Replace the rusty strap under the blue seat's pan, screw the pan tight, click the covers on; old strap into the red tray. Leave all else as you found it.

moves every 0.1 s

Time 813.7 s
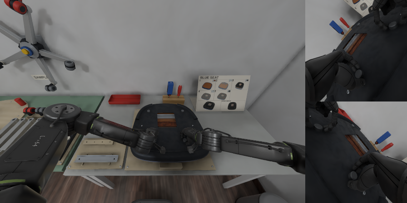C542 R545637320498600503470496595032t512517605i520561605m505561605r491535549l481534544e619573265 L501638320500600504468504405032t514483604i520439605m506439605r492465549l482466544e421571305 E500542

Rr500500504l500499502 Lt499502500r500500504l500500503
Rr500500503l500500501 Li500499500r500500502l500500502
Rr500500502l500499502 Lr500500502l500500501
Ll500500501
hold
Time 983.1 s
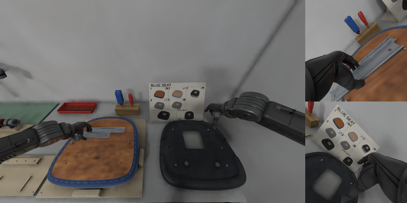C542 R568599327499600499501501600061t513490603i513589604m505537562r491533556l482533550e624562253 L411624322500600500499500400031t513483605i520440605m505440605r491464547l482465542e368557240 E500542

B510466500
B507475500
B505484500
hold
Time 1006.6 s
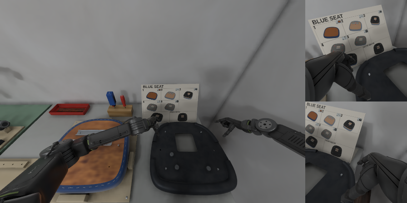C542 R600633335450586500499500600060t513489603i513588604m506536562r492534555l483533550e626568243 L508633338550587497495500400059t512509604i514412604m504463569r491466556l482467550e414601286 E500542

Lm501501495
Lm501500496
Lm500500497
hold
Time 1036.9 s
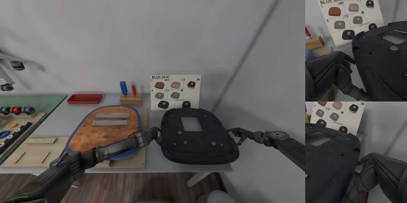C542 R626653331451587500501500600058t510490602i512584605m506536562r492534555l483533550e621583247 L511654334549587498497500400058t511510602i513417605m505463563r491466556l482467550e419611279 E500542

Lt502496501
Rt506503501i509491502
Ri509492502
Lt506497501i510508502
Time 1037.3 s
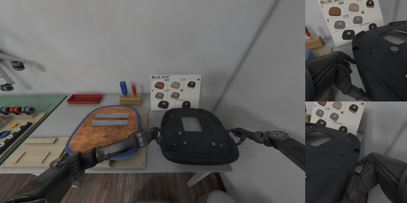C542 R626653331451587500501500600055t510491602i513581606m506536562r492534555l483533550e621583247 L510654334549587499497500400056t509509602i513417605m505463563r491466556l482467550e419611279 E500542

Ri509496501 Lt507498501
hold
Ri510497501
hold
hold
Lt505498501
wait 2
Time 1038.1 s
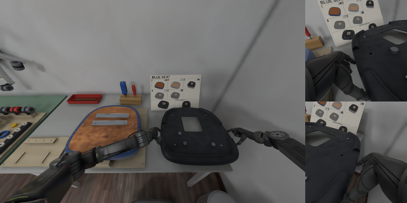C542 R626653331451587500501500600054t510492603i513583605m506536562r492534555l483533550e621583247 L510654334549587498497500400055t510508603i513417605m505463563r491466556l482467550e419611279 E500542

Lt506498500
Lt508499500
hold
Lt508498501
hold
Lt507498500
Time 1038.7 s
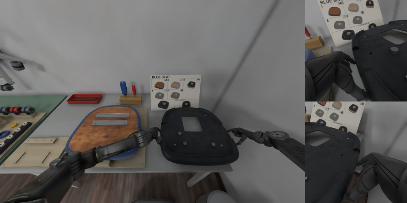C542 R626653331451587500501500600054t510493603i513583605m506536562r492534555l483533550e621583247 L510654334549587498497500400055t510508602i513418605m505463563r491466556l482467550e419611279 E500542

Lt506499500
Lt506499500
Lt507499500
Ri511495501 Lt506499500
hold
hold
hold
Ri510494502
Ri510493502
hold
Ri510492502
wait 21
Li509507502
hold
hold
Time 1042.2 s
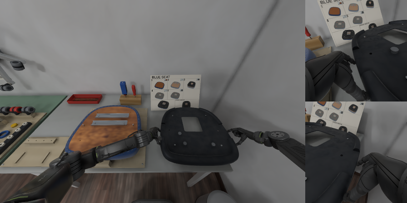C542 R626653331451587501501500600054t510492603i513582605m506536562r492534555l483533550e621583247 L510654334549587498497500400055t510508602i513418606m505463563r491466556l482467550e419611279 E500542

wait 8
Li509506502
hold
hold
Li510505501
Li510504501
Li510503501
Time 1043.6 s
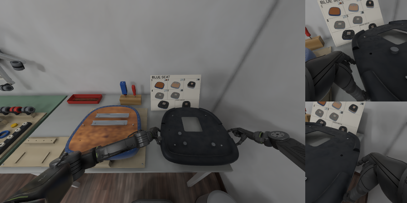C542 R626653331451587501501500600054t510492603i513582605m506536562r492534555l483533550e621583247 L510654334549587498497500400055t510508602i513418606m505463563r491466556l482467550e419611279 E500542

hold
hold
hold
Li510503501
hold
hold
hold
Li510503501
hold
hold
hold
hold
hold
hold
Li510504501
hold
hold
hold
Li510505502
Li510506502
Li509506502
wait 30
Li510505501
hold
hold
hold
hold
Li509506502
Li509507502
hold
Li509507502
hold
Li509507502
hold
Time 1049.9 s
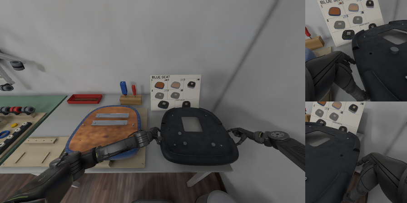C542 R626653331451587501501500600054t510492603i513582606m506536562r492534555l483533550e621583247 L510654334549587498497500400055t510508602i513418606m505463563r491466556l482467550e419611279 E500542

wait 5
Li510506502
hold
Li510505501
hold
Li510504501
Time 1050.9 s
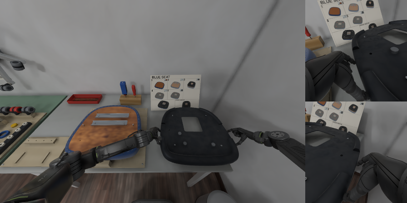C542 R626653331451587501501500600054t510492603i513582606m506536562r492534555l483533550e621583247 L510654334549587498497500400055t510508602i513417605m505463563r491466556l482467550e419611279 E500542

Li510504501
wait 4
Li510505502
Li509506502
hold
Ri511493502
hold
Rt506501500
Li510505501
hold
Ri510494501
hold
hold
hold
Li509506502
hold
Li509507502
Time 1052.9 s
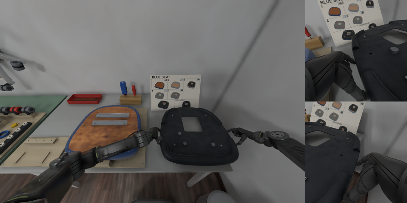C542 R626653331451587500501500600054t510492602i513582606m506536562r492534555l483533550e621583247 L510654334549587498497500400055t510508602i513418606m505463563r491466556l482467550e419611279 E500542

Ri510493502
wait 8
Ri510494501
hold
hold
Ri509494502
hold
Ri509493502 Li509506502
hold
hold
Ri509494501
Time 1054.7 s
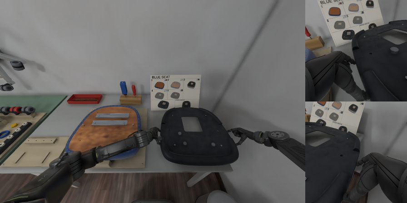C542 R626653331451587501501500600054t510492602i513582606m506536562r492534555l483533550e621583247 L510654334549587498497500400055t510508602i513418606m505463563r491466556l482467550e419611279 E500542

Li510505501
Li510504501
Li510503501
Ri509494502
hold
Ri509493502
hold
hold
Li510503501
Ri509494501
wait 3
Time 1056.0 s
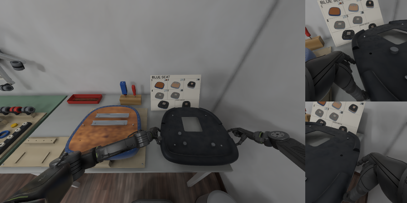C542 R626653331451587501501500600054t510492602i513582606m506536562r492534555l483533550e621583247 L510654334549587498497500400055t509507602i513417605m505463563r491466556l482467550e419611279 E500542

Ri509494502
Ri509493502
hold
Li510504501
hold
hold
hold
Li509505502
Li509506502
hold
hold
hold
Ri509494501
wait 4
Li509506502
Ri508493502
hold
hold
hold
Li510505501
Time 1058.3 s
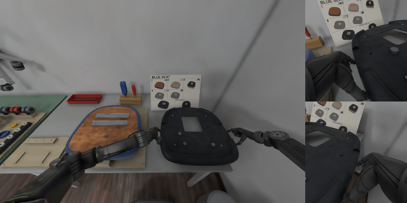C542 R626653331451587500501500600054t510492602i513581606m506536562r492534555l483533550e621583247 L510654334549587498497500400055t509508602i513417606m505463563r491466556l482467550e419611279 E500542

Li510504501
hold
Ri509494502 Li510504501
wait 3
Ri509495501 Li509505502
Ri509496501
hold
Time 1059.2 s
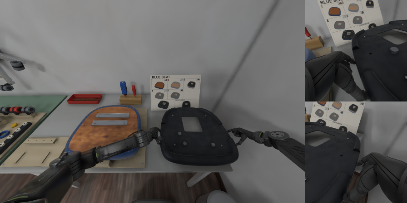C542 R626653331451587500501500600054t510492602i513581606m506536562r492534555l483533550e621583247 L510654334549587498497500400055t509508602i513417606m505463563r491466556l482467550e419611279 E500542

R492490499i510497501 L506488497e501494507
R492478499499497501500 L506476497499502498500
R492466499 L506464497
R492459499499498502500 L506457497498502499500
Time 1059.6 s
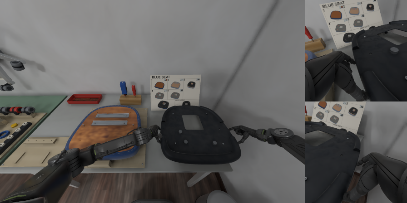C542 R626646331452587499501501600054t510493602i513582606m506536562r492534555l483533550e622579246 L510646334549587498497499400055t509508602i513417606m505463563r491466556l482467550e418609281 E500542

R489456499499498502500 L504453497i509504501
R486455499498497502500 L500453497498503499500e496481516
R476459500 L490457497i509503501e487480512
R464465500 L478464498e477479505
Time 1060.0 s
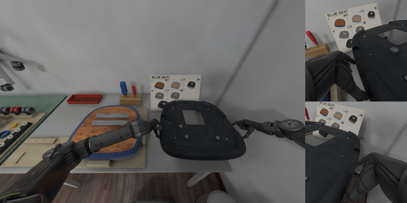C542 R624633331451587498501503600054t510493602i513582605m506536562r492534555l483533550e625569243 L509633334549587496497497400055t509508602i513417605m505463563r491466556l482467550e415603285 E500542

R452476500 L466475498499503499500i510504501
R443486500 L457485498
R439494500 L453492498
R438497501 L451496498i510505502
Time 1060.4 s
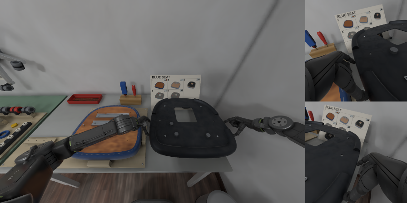C542 R607627332451587497501504600054t510493602i513582605m506536562r492534555l483533550e627563240 L492627335549587495497496400055t509507602i513416605m505463563r491466556l482467550e403597281 E500542

R437498501500497502500 L451498498500502498500i510506502
R437498501 L451498498e463477475
R437498501i510495501 L450499498i509507502e465474475
R436498501 L450498499
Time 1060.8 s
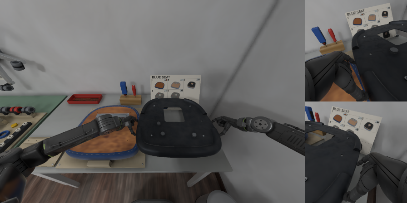C542 R589627333451587496500504600054t510493602i513583605m506536562r492534555l483533550e627565242 L473627335549587495498496400055t509508602i513417605m505463563r491466556l482467550e389589272 E500542

R436499501 L450498499i510507502
R437498501 L450498499
R437499501i510494502 L451498498
R437498501i510493502 L451498498
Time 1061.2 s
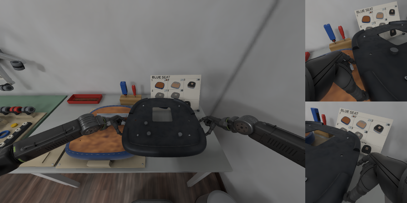C542 R570628334451587496500504600054t510493602i513582605m506536562r492534555l483533550e625572246 L454627335549587495498496400055t510508602i513417605m505463563r491466556l482467550e379580263 E500542

R437498501 L451498499
R437498501i510493502 L451498499
R437498501 L451499499
R437498500e476534528 L451499499501502499500
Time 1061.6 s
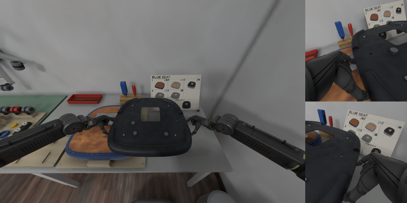C542 R551628335451587496500504600054t510492602i513582606m506536562r492534555l483533550e620582253 L436627336549587495498496400055t510508602i513417605m505463563r491466556l482467550e374571254 E500542

R437498500 L452499499
R437498500 L452498500
R437498500501497502500 L452498500
R437498500 L452498500
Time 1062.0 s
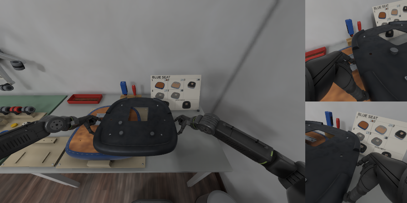C542 R532628336451587496500504600054t509492602i513581606m506536562r492534555l483533550e612593262 L417627337549587496498496400055t510508602i513417605m505463563r491466556l482467550e371566248 E500542

R438498500 L452499499
R438498500 L453499499
R438498500i510494501 L453499499500502499500
R438498500i510495501e455518529 L453499500
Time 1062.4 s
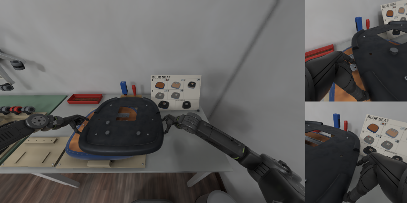C542 R514628337451587496500504600054t509492602i513581606m506536562r492534555l483533550e599602271 L398627337549587496499496400055t510508602i513417606m505463563r491466556l482467550e371563245 E500542

R439498499 L453499500
R439498499 L453499500
R439498499 L454499499
R440499500i510494502 L455500499
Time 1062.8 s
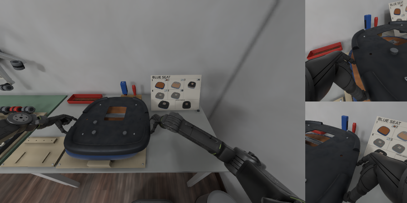C542 R495628338451587496500504600054t509492602i513582605m506536562r492534555l483533550e584607279 L379627338550587496499496400055t510508602i513417606m505463563r491466556l482467550e371565247 E500542

R450505499i509494502 L464506499
R463513498 L477515499i511505502
R477520498 L491522499e507515516
R487522498500497502500 L501524499i510505501
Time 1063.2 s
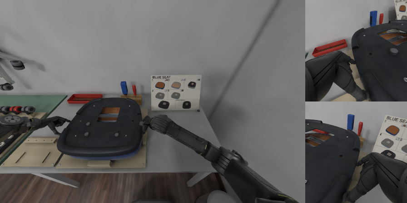C542 R485633339451587496500504600053t511493602i513581606m506536562r492534555l483533550e573611281 L369632338550587496499496400054t511507602i513417606m505463563r491466556l482467550e374570251 E500542

R492517497i509495501 L507518499
Ri509496501 Li511504501
Li511503501
Ri510497501
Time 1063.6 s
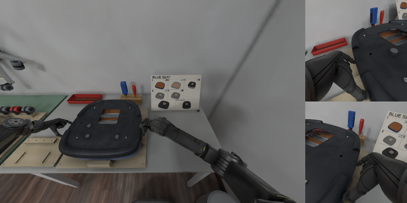C542 R484637338451587495499505600053t511493602i513581606m506536562r492534555l483533550e572612280 L369636338549587496499496400054t510507602i513416605m505463563r491466556l482467550e374572253 E500542

Li511504501
hold
Li510505502
Li510506502
Ri510497501
hold
Li510506502
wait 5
Li510505501
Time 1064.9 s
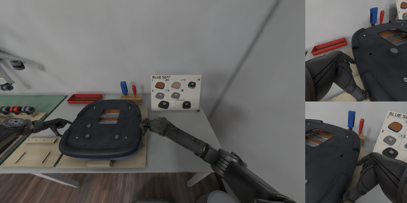C542 R484637338451587495499505600053t511493602i513581606m506536562r492534555l483533550e572612280 L369636338549587496499496400054t510507602i513416605m505463563r491466556l482467550e374572253 E500542

hold
hold
hold
hold
Li510506502
Li510507502
hold
Ri510498501 Li510508502
hold
L509499499500503499500
Li510509502
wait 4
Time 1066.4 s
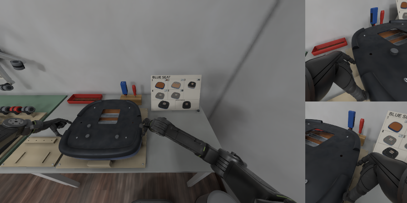C542 R484637338451587495499505600053t511493602i513582606m506536562r492534555l483533550e572612280 L369636338549587497499496400055t510508602i513417605m505463563r491466556l482467550e374572253 E500542

hold
R495498498i510497501 Lt502500501
R495498498501497501500t498497501 Lt498502501
Lt497503501
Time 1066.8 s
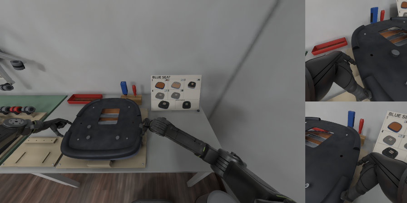C542 R484637338450587496500505600055t515492603i513584605m506536562r492534555l483533550e572612280 L369636338549587496500496400054t515508603i513420606m505463563r491466556l482467550e374572253 E500542

Rt497497500
Ri510495501 Li510504501
hold
Ri510494502
hold
Ri510493502
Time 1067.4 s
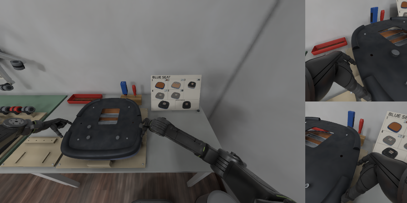C542 R484637339451587496500505600058t512489603i513584605m506536562r492534555l483533550e572612280 L369636338549587496500496400056t513511603i513420606m505463563r491466556l482467550e374572253 E500542

Ri510492502
hold
hold
Ri510492502
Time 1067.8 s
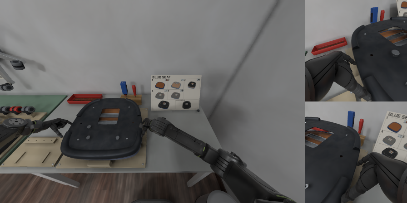C542 R484637339451587496500504600058t512489603i513583605m506536562r492534555l483533550e572612280 L369636338549587496500496400056t513511603i513420606m505463563r491466556l482467550e374572253 E500542

hold
hold
hold
hold
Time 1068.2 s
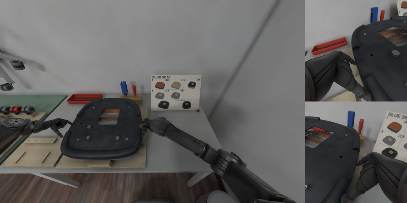C542 R484637339451587496500504600057t512489603i513581606m506536562r492534555l483533550e572612280 L369636338549587496500496400056t513511603i513420606m505463563r491466556l482467550e374572253 E500542

hold
Ri511494502
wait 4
Ri511495501
Ri511496501
Ri511497501
hold
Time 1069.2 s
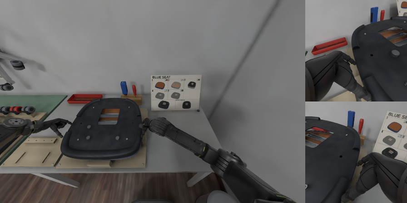C542 R484637339451587496500505600057t512489603i513582606m506536562r492534555l483533550e572612280 L369636338549587496500496400056t513511603i513420606m505463563r491466556l482467550e374572253 E500542

hold
hold
Ri512497501
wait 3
Ri512498500
hold
Ri512498501
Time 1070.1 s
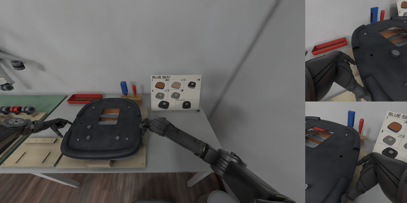C542 R484637338451587496500505600058t512489603i513582605m506536562r492534555l483533550e572612280 L369636338549587496500496400056t513511603i513420606m505463563r491466556l482467550e374572253 E500542

Ri512497501
Ri512496501
Ri512496501
Ri512495502
Ri511494502
hold
Ri511494502
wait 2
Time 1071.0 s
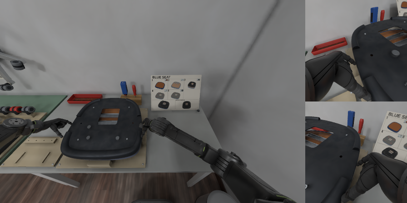C542 R484637339451587496500505600057t512489603i513582606m506536562r492534555l483533550e572612280 L369636338549587496500496400056t513511603i513420606m505463563r491466556l482467550e374572253 E500542

hold
hold
Ri512495501
hold
Ri512496501
hold
hold
hold
hold
hold
hold
hold
hold
Li510503501
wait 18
Ri513496501
Li511503501
hold
hold
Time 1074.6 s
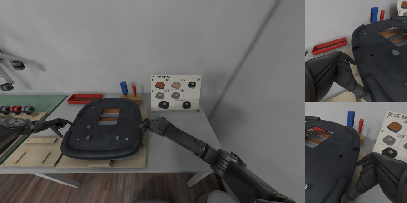C542 R484637339451587496500505600057t512489603i513582605m506536562r492534555l483533550e572612280 L369636338549587496500496400056t513511603i513420606m505463563r491466556l482467550e374572253 E500542

Ri512495501
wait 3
Ri512494502
hold
Ri512493502
hold
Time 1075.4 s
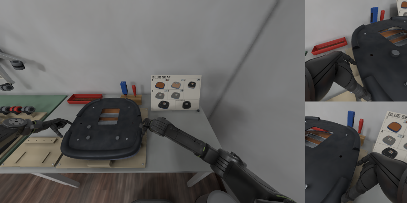C542 R484637339451587496500505600057t512489603i513581606m506536562r492534555l483533550e572612280 L369636338549587496500496400056t513511603i513420606m505463563r491466556l482467550e374572253 E500542

hold
Ri511494501
hold
Ri511495501
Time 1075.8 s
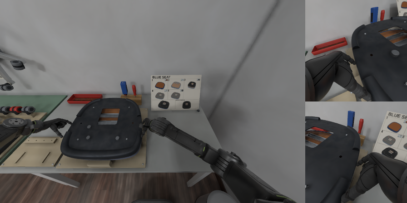C542 R484637339451587496500505600057t512489603i513581606m506536562r492534555l483533550e572612280 L369636338549587496500496400057t513511603i513419606m505463563r491466556l482467550e374572253 E500542

Li511505501
hold
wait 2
Li510505502
hold
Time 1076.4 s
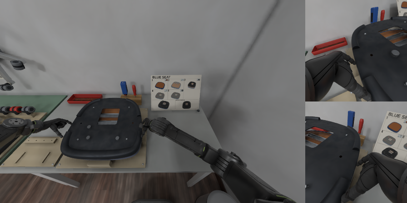C542 R484637339451587496500504600057t512489603i513581606m506536562r492534555l483533550e572612280 L369636338549587496500496400057t513511603i513419606m505463563r491466556l482467550e374572253 E500542

Ri511494501 Li510506502
hold
Ri511494502 Li511505501
Li511504501
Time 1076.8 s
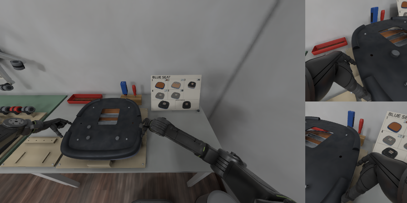C542 R484637339451587496500505600057t512489603i513581606m506536562r492534555l483533550e572612280 L369636338549587496500496400056t513511603i513420606m505463563r491466556l482467550e374572253 E500542

Li511503501
hold
Ri511495501 Li511503501
Ri511496501 Li511503501
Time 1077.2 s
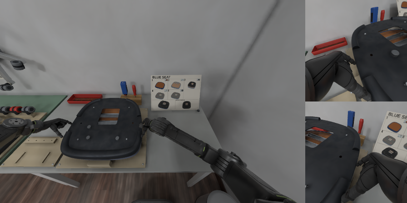C542 R484637339451587496500505600057t512489603i513580606m506536562r492534555l483533550e572612280 L369636338549587496500496400057t513511603i513419606m505463563r491466556l482467550e374572253 E500542

Ri511497501
Li511502501
Ri511497501
hold
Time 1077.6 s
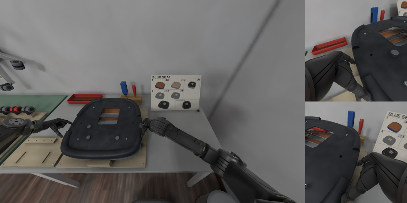C542 R484637339451587496500505600057t512489603i513581606m506536562r492534555l483533550e572612280 L369636338549587496500496400058t513511603i513417606m505463563r491466556l482467550e374572253 E500542

Ri511498500 Li511503501
hold
Li511503501
Ri511498501
Ri511497501
hold
Ri511496501
hold
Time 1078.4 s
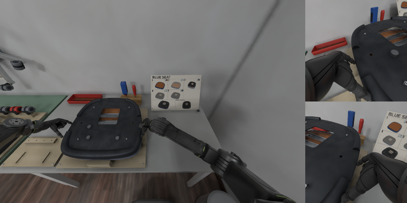C542 R484637339451587496500505600057t512489603i513582605m506536562r492534555l483533550e572612280 L369636338549587496500496400058t513510603i513417605m505463563r491466556l482467550e374572253 E500542

Ri510495502
hold
Ri510494502
hold
hold
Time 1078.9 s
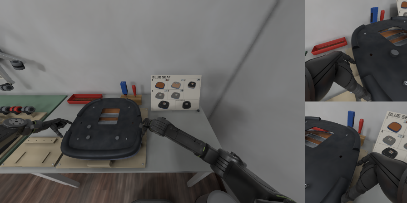C542 R484637339451587496500505600057t512489603i513581606m506536562r492534555l483533550e572612280 L369636338549587496500496400058t513510603i513417605m505463563r491466556l482467550e374572253 E500542

hold
hold
Ri510495501
Ri510496501
hold
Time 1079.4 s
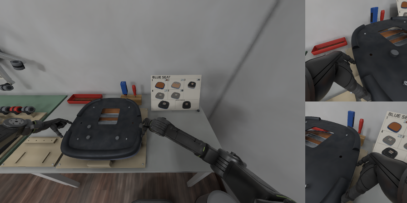C542 R484637339451587496500505600057t512489603i513581606m506536562r492534555l483533550e572612280 L369636338549587496500496400058t513510603i513417605m505463563r491466556l482467550e374572253 E500542

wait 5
Li511504501
hold
hold
hold
Li511505502
hold
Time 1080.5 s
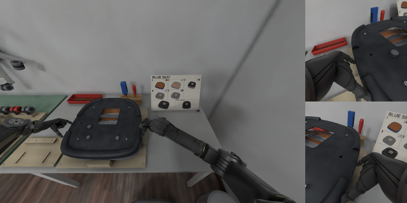C542 R484637339451587496500505600057t512489603i513581606m506536562r492534555l483533550e572612280 L369636338549587496500496400058t513510603i513417605m505463563r491466556l482467550e374572253 E500542

Li511506502
hold
hold
hold
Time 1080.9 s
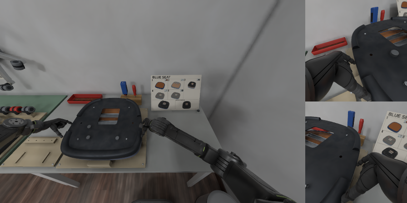C542 R484637339451587496500505600057t512489603i513581606m506536562r492534555l483533550e572612280 L369636338549587496500496400057t513510603i513417606m505463563r491466556l482467550e374572253 E500542

R495501499 L509503500i511505501
R496505500 L510506501
R496507500 L510509501i511504501
R496507499 L510508501
